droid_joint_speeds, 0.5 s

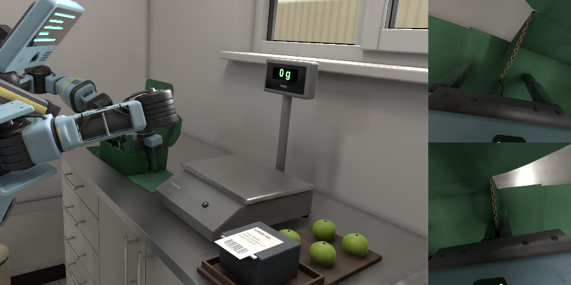R joints 136 28 -107 101 -90 75 -108, 544 -112 23, 23 -1 -97, 0 -100 2, 5. L joints 135 31 -109 108 -104 71 -100, 554 121 18, 40 0 -92, 0 -100 0, 110. Torso joints 380. Base. Camera -225 -1211 464, 67 70 -25, 73 -68 5

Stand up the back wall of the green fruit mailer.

[0.00, 0.02, 0.00, 0.07, -0.02, -0.01, 0.06, 0.95, 0.00, 0.00, 0.00, 0.00, 0.00, 0.00, 0.00, 0.00, 0.000, 0.000, 0.000, 0.000]
